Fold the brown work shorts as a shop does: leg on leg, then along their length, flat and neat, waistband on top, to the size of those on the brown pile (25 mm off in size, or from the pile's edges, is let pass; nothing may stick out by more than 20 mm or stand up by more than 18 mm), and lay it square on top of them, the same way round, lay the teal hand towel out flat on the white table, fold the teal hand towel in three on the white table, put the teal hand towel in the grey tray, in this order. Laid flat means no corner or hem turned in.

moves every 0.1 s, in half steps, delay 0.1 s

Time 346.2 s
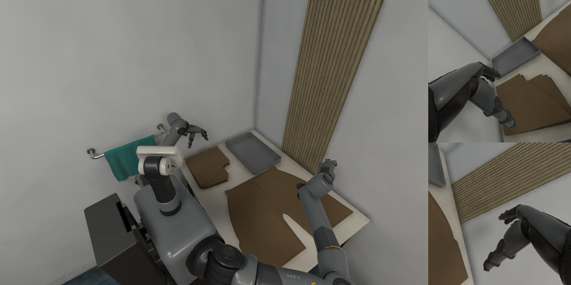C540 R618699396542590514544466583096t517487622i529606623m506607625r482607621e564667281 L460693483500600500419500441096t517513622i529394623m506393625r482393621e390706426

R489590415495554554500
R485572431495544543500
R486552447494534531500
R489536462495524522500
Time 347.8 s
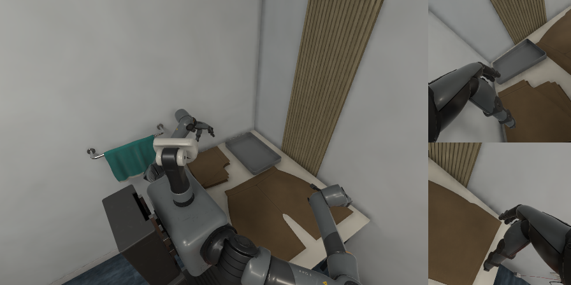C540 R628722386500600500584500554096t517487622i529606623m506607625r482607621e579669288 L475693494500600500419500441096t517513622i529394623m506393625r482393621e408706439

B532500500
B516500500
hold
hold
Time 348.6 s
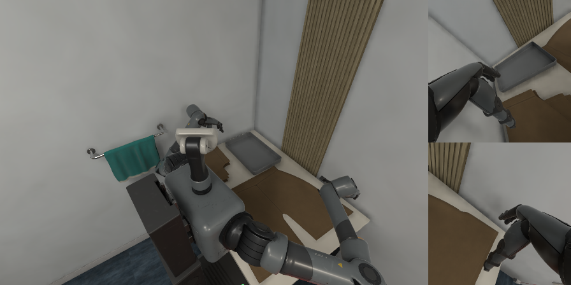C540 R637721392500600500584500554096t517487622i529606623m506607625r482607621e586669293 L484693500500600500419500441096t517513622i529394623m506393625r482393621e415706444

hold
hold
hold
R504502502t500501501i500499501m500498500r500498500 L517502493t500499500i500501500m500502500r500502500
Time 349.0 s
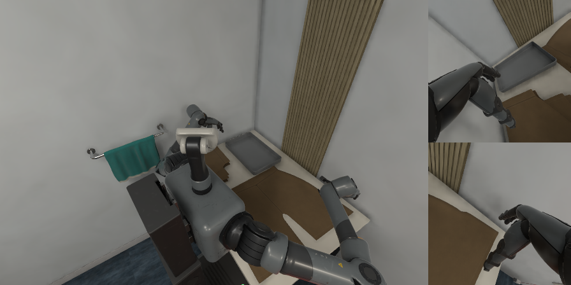C540 R637721392500600500584500554096t517487622i529606623m506607625r482607621e586669293 L484693500500600500419500441096t517513622i529394623m506393625r482393621e415706444

R504502502t500507502i499493501m500493500r501493500 L534502487t500493502i499507501m500507500r501507500
R505502503t500511501i499489501m500488500r501488500 L548504483t500489502i499512501m500512500r501512500
R507502504t500514501i499486500m500488500r501488500 L553506481500498500500t500486501i499514501m500512500r501512500
R507504504t500513500i499488500m500488500r501488500 L559508480t500488500i499512500m500512500r501512500
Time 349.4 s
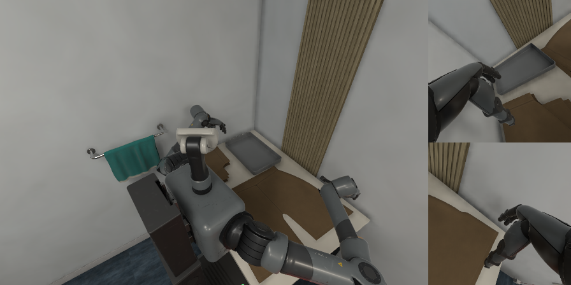C540 R638722393500600500584500554084t517496624i528596625m506598625r483597621e586669294 L492694497500600500419500441084t517504624i528404625m506403625r483403621e417705447

R507504504t500512500i499488500m500488500r501488500 L562510479t500490500i499512500m500512500r501512500
R509506505t500511500i499494500m500488500r501489500 L565512476t500489500i499510500m500512500r501512500
R511508504500498500500t500506500i500495500m500495500r500495500 L571516475501498498500t500490500i500504500m500502500r501506500
R511510504t500499500i500499500r500496500 L573520474t500500499i500501500m500501500r500501500
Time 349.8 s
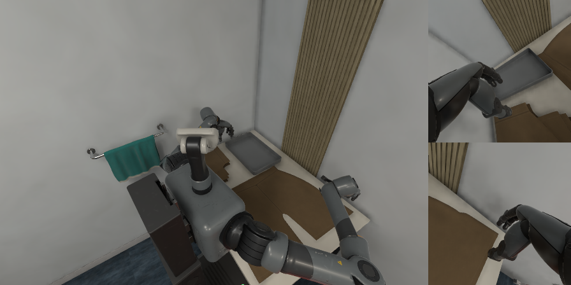C540 R640723394500600500584500554056t517511624i527583625m506583625r484583621e586670295 L506696493500600500420500440055t517490624i527419625m506417625r484418621e423704451

R509510505t500507500i500494500m500498500 L575522475498498499500t500498500i500501500m500503500r500501500
R509512505t500501500i500498500 L577524476t500491499i499507499
R511514506t500506500i500496500 L578526474500498500500t500498500i500501500m500502500
R512514507t500499500i500501500 L576530473t500493500i500503500m500503500r500501500
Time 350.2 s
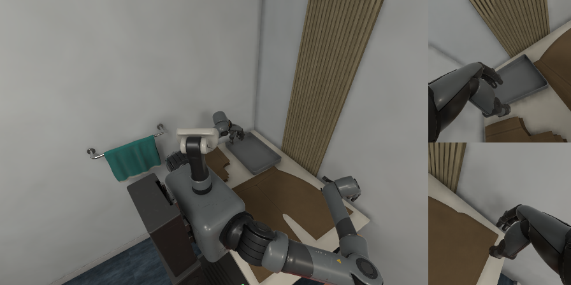C540 R642725395500600500584500554049t517514624i527579625m506581625r484580621e587672298 L523701487500600499421499439046t517483623i526423624m506420625r484419621e432703456

R511514506 L578532474501498498500t500504500i500497500m500501500
R511516504i500501500 L578534474
R511516506500498500500 L577534476501498498500i500498500m500499500
R512518507 L576534478
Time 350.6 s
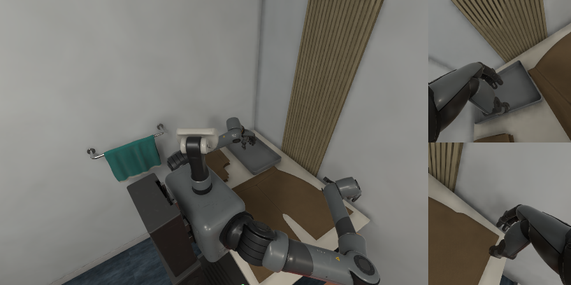C540 R645729396500600500584500554050t517514624i527580625m506581625r484580621e587674300 L540708482499600500422499437049t517486623i527420624m506421625r484420621e444704459

R512516507 L573536478501498498500
R512518507 L571540479
R511518506 L568540480499498497500
R510520503501498498500 L565544481
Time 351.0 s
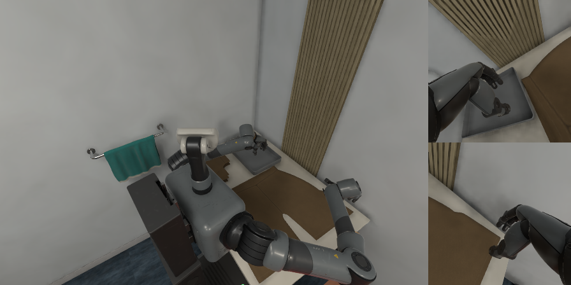C540 R648733397500600500584500555050t517514624i527580625m506581625r484580621e587676303 L557716477499600500423500436050t517487623i527420625m506420625r484420621e456706458

R510522503 L562548482500498500500
R511524506 L557550483500498500500
R511524506 L553550486
R509524505500498500500 L550550488501498498500
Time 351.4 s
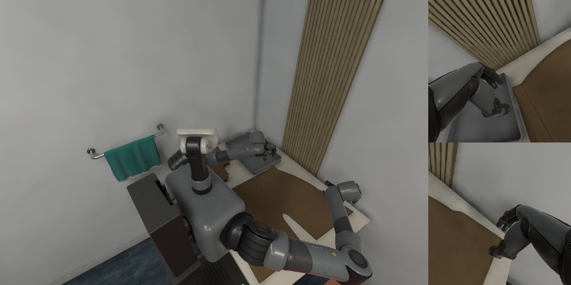C540 R650738398500600500583500556050t517514624i527580625m506581625r484580621e586678306 L570727473499600500424499435050t517487623i527420625m506420625r484420621e466707454

R508522502 L544548490
R507522504 L540544490
R507520504 L537542491
R506518501 L532538492499498497500
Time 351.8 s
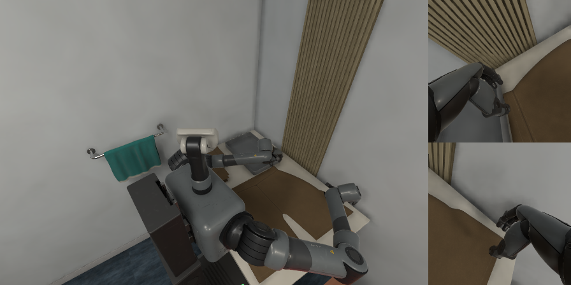C540 R652743399500600500583500556050t517514624i527580625m506581625r484580621e586680308 L580737471499600500424500435050t517487623i527420625m506420625r484420621e473708451

R504514502 L526532494
R502508501 L515518494
hold
hold
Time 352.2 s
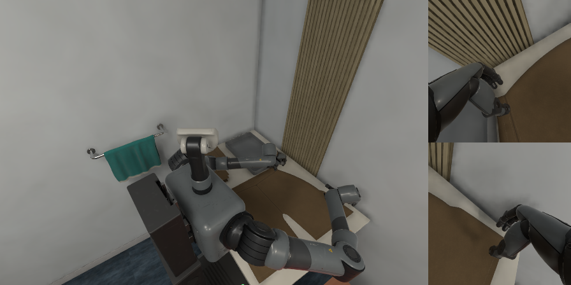C540 R653745400500600500583500556050t517514624i527580625m506581625r484580621e586681309 L585743470500600500425500434050t517487623i527420625m506420625r484420621e476709449

hold
R504502500 L501506503
R507506499 L501512503
R507510499 L502516501
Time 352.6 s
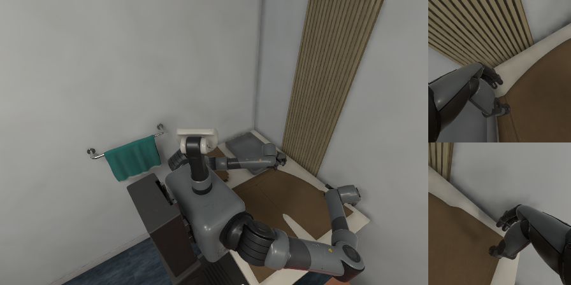C540 R653745400500600500583500556050t517514624i527580625m506581625r484580621e586681310 L585743470500600500425500434050t517487623i527420625m506420625r484420621e475709449

R506512501 L500518500
R506514501 L500522500
R507516499 L502524501
R504518500 L502524501
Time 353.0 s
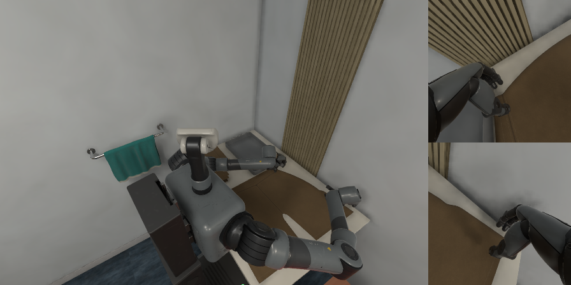C540 R655748400500600500583500556050t517514624i527580625m506581625r484580621e585683312 L585748470500600500425500434050t517487623i527420625m506420625r484420621e475710448

R503520499 L500524500
R500518500e499502506 L498522499
R501518498e500500504 L498520499
R500516500 L500516500
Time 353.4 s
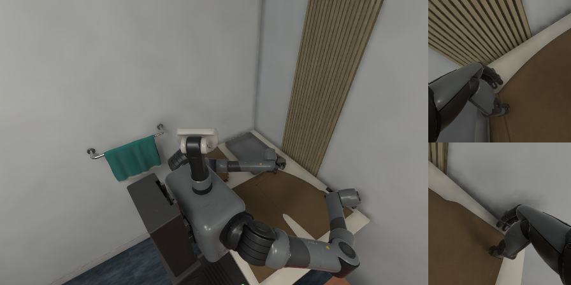C540 R655753400500600500583500556050t517514624i527580625m506581625r484580621e585683313 L585753470500600500425500434050t517487623i527420625m506420625r484420621e475711447

R500514500 L500512500
L500506500
R498510499
hold
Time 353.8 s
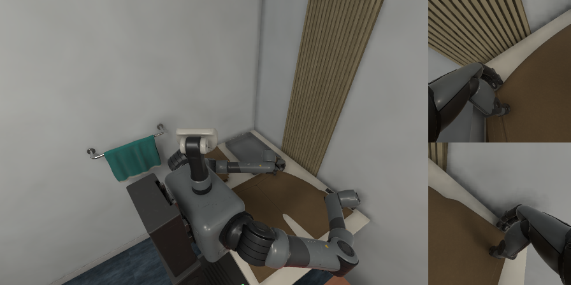C540 R655754400500600500583500556050t517513624i527580625m506581625r484580621e585684314 L585755470500600500425500434050t517486623i527420625m506420625r484420621e475711446

hold
R496508498t500505500i500495500m500495500r500495500 L500504500t500494500i500505500m500505500r500505500
R495506497 L499504497
R496506495t500505500i500495500m500495500r500495500 L496504495i500505500m500505500r500505500
R497504496t501504500i500495500m500495500r500495500 Li500505500m500505500r500505500
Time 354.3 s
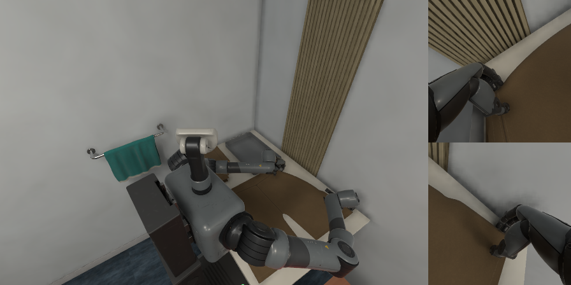C540 R655754399500600500583500556042t516517624i526575625m506576625r485575621e585684313 L584755469500600500425500434042t517483623i526425625m506425625r485424621e475711446

R496504495t500504500i500495500m500495500r500495500 L496504498t500496500i500505500m500505500r500505500
R496504495t500504500i500495500m500495500r500495500 L495504497i500505500m500505500r500505500
R496504495t500504500i500495500m500495500r500495500 L495504497t500496500i500505500m500505500r500505500
R495504497t500504500i500495500m500495500r500495500 L495504497t500496500i500505500m500505500r500505500e495498504
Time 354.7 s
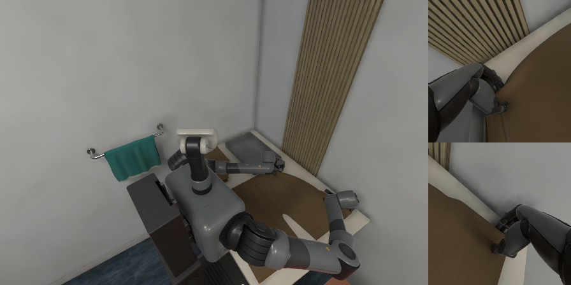C540 R654754398500600500583500556032t517521623i526569625m506569625r485569621e585684312 L584755469500600500425500434032t516479623i526431625m506431625r485430621e474712446

R495506497t500504500i500495500m500495500r500495500 L495504497t500496500i500505500m500505500r500506500
R495506497t500504500i500495500m500495500r500495500 L495504497t500496500i500505500m500505500r500506500
R496504495t500504500i500495500m500495500r500495500 L496504495t500496500i499505500m500505500r501506500
R496504495t501504500i499495500m500495500r500495500 L496504495t500496501i499506500m500506500r501506500
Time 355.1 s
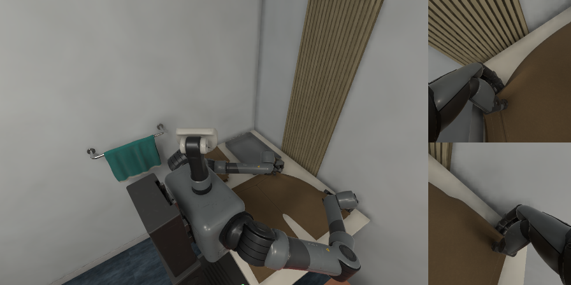C540 R653754398500600500583500556021t516526623i525563625m506563625r486563621e585684310 L583755468501600500425500434021t516475623i525436625m506437625r486437621e473712447

R496506495t500504500i499495500m500495500r500494500 L495504497t500496501i499506500m500506500r501506500
R496506495t500504500i499494500m500495500r501494500 L495504497t501496500i499506499m500506499r501506500
R496506495t500504500i499494500m500494500r501494500 L495506497t500494500i499507500m500506500r501506499
R496506495t500504500i499493499m500494499r501494500 L496506495t500494500m500506500r501506499
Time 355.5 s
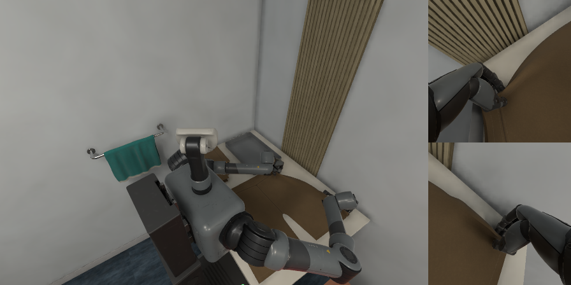C540 R652754397500600500583500556011t516530623i524557625m506557625r487556621e584684309 L582754467501600500425500434010t517470624i524443625m506444625r487445621e472712447

R496506495t500504500i499493499m500494499r501494500 L496506495t500494500i499506500m500505500r501506500
R496506495t500505500i499493499m500494499r501494500 L495506497t500493499i499507498m500507499
Rt500505500i499494499m500494500 Li499507498m500507499r500504500
Rt500505500i499494498m500495500 Lt502483495i499510496m500506497
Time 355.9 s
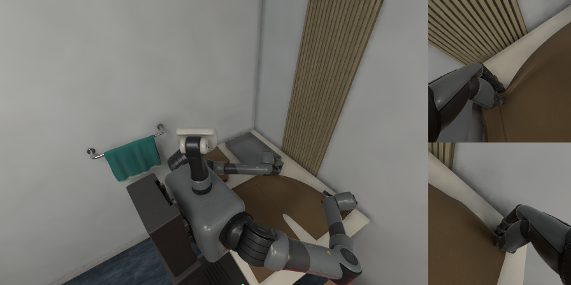C540 R651754397500600500583500556003t517533624i524553626m506551625r487549622e584684308 L581754467501600500425501434002t517467624i524448625m506450625r487450621e471712446

Rt500507498i499493498m500498499 Lt504470488i499517493m500507495
Rt502522492i499485494m500493496 Lt506460480i498523489m500510493
Rt504535484i498477489m500489493
Rt505538481i498475488m500488493
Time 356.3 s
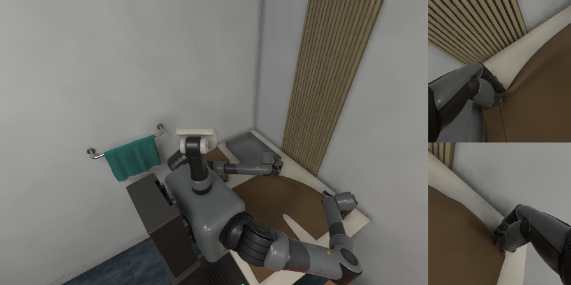C540 R651754397500600500583500556000t517535624i524552625m506550625r487548621e584684308 L581754467501600500425501434000t517464624i524448625m506450624r487452621e471712446

Li498524488m500511494
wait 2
R495498497 L496500498
R491488495 L495494497
R490480493 L492488498499502502500
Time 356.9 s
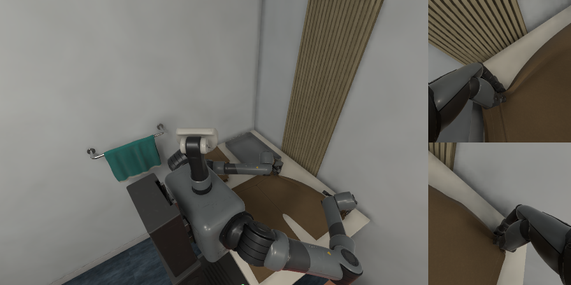C540 R650753396500600500583500556000t517536624i524551625m506551625r487548621e584684306 L581754466500600500425500434000t517464624i524448625m506450624r487452621e471713447

R487472491m500487493 L490480497
R482470490 L491476495502502501500r500501500
R481468489 L491476495
R478468490t505538481 L489478494500502500500
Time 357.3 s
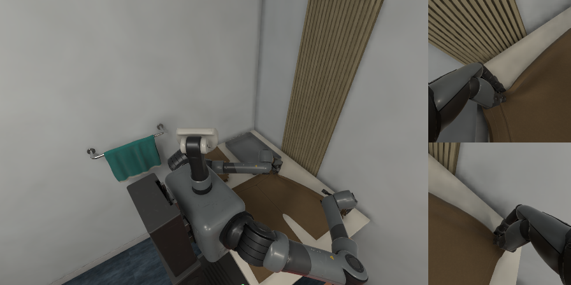C540 R646746394500600500583500556000t517536624i524551625m506551625r487548621e585681301 L579749465500600500424500435000t517464624i524448625m506450624r487452621e469712447

R476468489499502502500 L489478494500504500500
R475466487i498475487 L488478493
R474466486500502500500 L488478493500502500500
R472468485 L488480493499502502500
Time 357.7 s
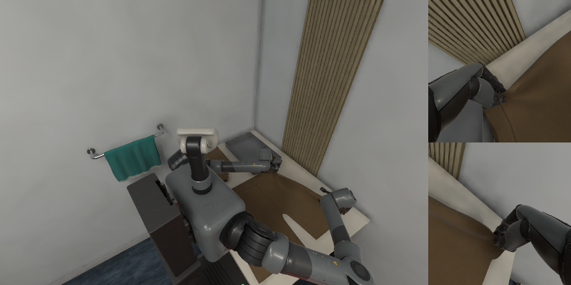C540 R641739392500600500583500555000t517536624i524552625m506551625r487548621e584678295 L576745464500600500423500437000t517464624i524448625m506450624r487452621e467712448

R472470485499502502500 L488480493499504502500
R474470486 L488482493
R474474486 L489486494500502500500
R475476487500502500500e498478478 L490488493
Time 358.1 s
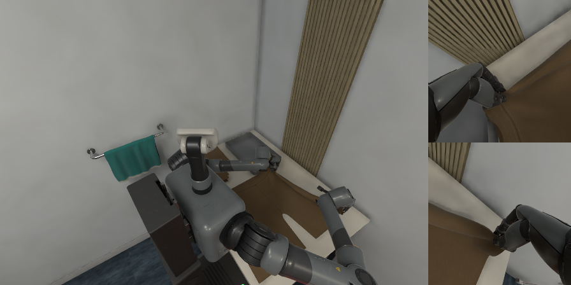C540 R635733388500600500584500555000t516536624i524552625m506551625r487548621e583674290 L574741462500600500421500438000t517464624i524448625m506450624r487452621e465712449

R478480486 L492488493500502500500
R479482489 L491490495
R482488490 L493494496
R491492495
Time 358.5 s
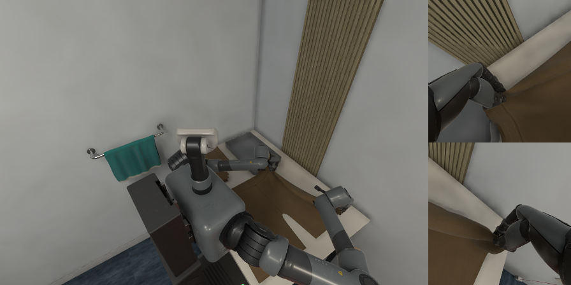C540 R631729386500600500584500554000t516536624i524552625m506551625r487548621e583671286 L572739461500600500421500439000t517464624i524448625m506450624r487452621e464712449

hold
hold
R500500500
hold
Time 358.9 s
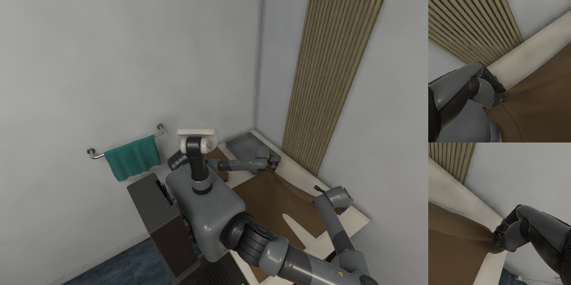C540 R630729386500600500584500554000t516536624i524552625m506551625r487548621e583671286 L572739461500600500421500439000t517464624i524448625m506450624r487452621e464712449

hold
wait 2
R491490495500502500500 L493494496501502498500
R481480489 L484488491
R472470485501502498500 L479482489502504496500
